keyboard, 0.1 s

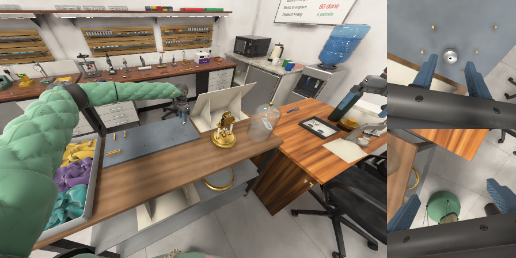R 656 280 427, 0 100 1, 89 0 -47, 110. L -75 543 729, 0 100 0, -63 0 77, 46. Base. Head 4 41. Camera 602, 0 66 75, 100 0 0

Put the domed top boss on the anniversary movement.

L> f5
